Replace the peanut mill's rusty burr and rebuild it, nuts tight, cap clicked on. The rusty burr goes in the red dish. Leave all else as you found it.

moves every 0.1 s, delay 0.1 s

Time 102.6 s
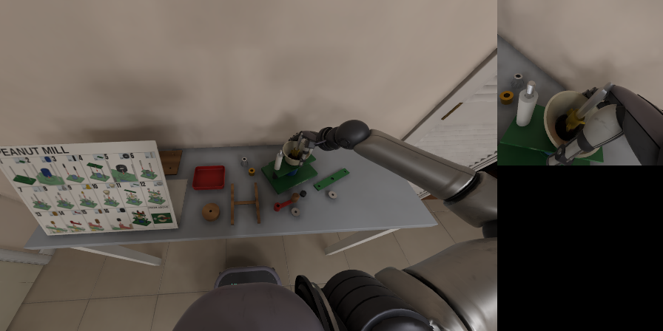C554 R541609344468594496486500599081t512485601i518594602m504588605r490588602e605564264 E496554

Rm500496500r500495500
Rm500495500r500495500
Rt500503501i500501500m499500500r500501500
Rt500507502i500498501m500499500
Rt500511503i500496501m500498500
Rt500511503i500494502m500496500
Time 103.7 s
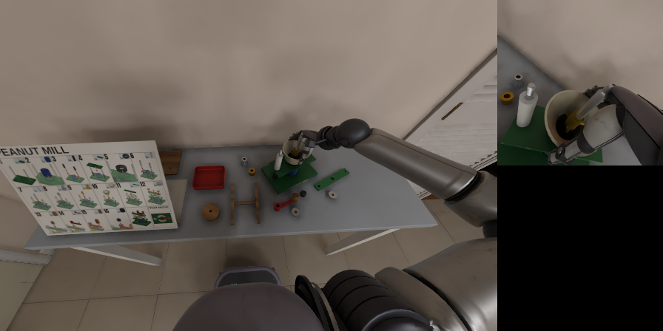C554 R541608344468595495486500599081t513489602i518593602m503585605r490584602e605564264 E496554

R499484500
R499484500
R499484500
R499481500
R499475500
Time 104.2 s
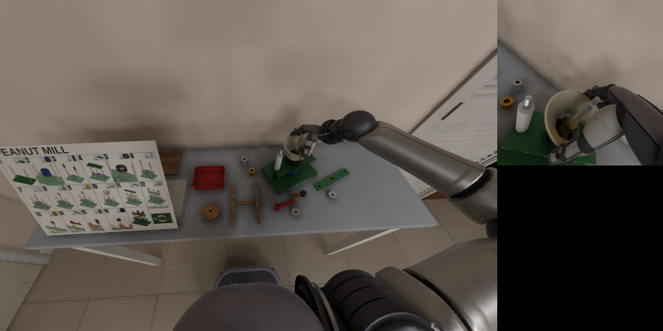C554 R541602345468594495486500599081t512489603i518593602m503586605r490584602e605562264 E496554

R499468499
R499463499
R499460499
R499459499t499507501i499493502
R499459500
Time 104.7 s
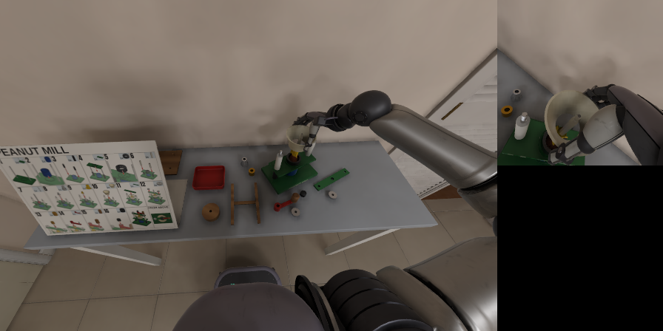C554 R541590345468595495486500599081t512489603i518593602m503586605r490584602e604559264 E496554

R499458500e496490505
R504464491
R513474475500498500500
R522492461500496500500
R527514452500494500500
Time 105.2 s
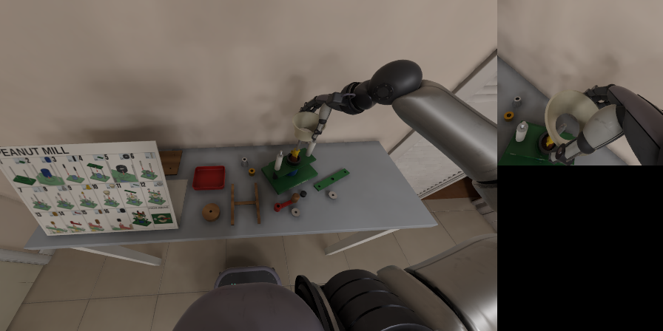C554 R544577341468595495486500599081t512490602i518593602m503586605r490584602e604557263 E496554

R527533452500493500500
R524547455499492500500
R521555460499491500500
R519560464499491500500
R517563467500491500500
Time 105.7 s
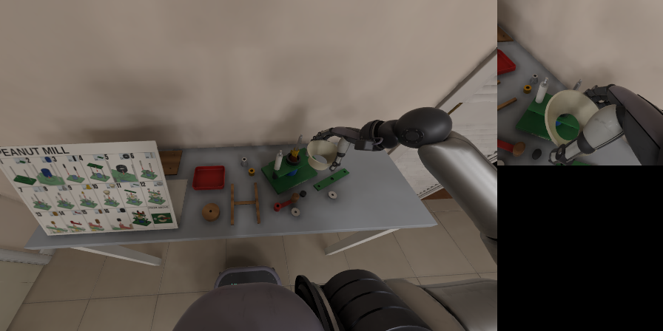C554 R554591324468594492476500597081t512490602i518593602m503586605r490584602e610574246 E496554

R516565470500492500500
R514567473500492500500t500505501i498493502m501493500
R512568477500492499500
R509565482500492499500
R506557488
